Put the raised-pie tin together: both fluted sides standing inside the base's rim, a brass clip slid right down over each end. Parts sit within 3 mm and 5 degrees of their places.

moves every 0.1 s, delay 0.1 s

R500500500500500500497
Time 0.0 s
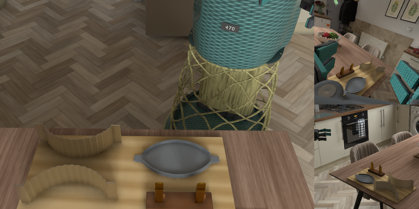C544 R567584418422507438437498578112e532498493

R491503496501501499500
R476508490502502497493
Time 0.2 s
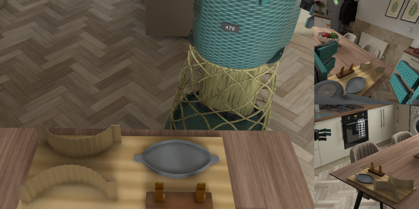C544 R566584417422508438438498578109e531498492

R462512485504504495500
R454514482505505493495
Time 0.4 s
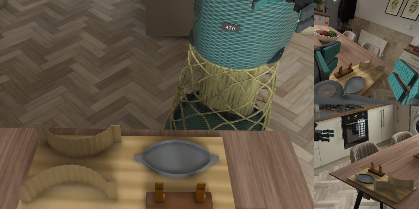C544 R557587414420513441440498580104e524499490

R452515481504504493500
R451515480504504493496
